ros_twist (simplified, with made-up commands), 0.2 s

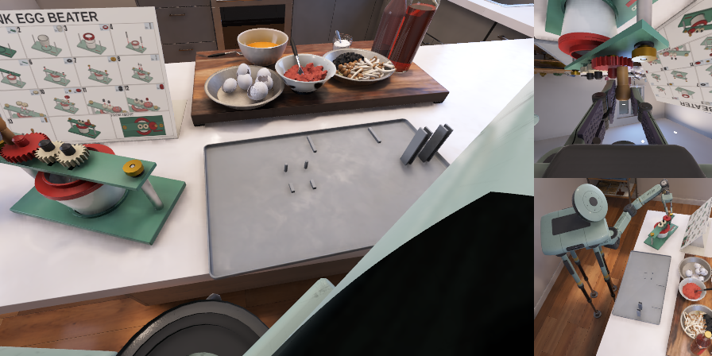R 749 103 193, -16 -92 -37, 99 -17 0, 23. Base. Head -40 50. Camera 215 -49 427, 49 -41 -77, -64 -76 0

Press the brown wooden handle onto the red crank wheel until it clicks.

twist: {linear: {x: 0.000, y: 0.000, z: -0.010}, angular: {x: 0.00, y: 0.00, z: 0.00}}
gripper: {position: 0.000}
cmd_vel: {linear: {x: 0.000, y: 0.000}, angular: {z: 0.00}}
head: {pan: 0.00, tilt: 0.00}
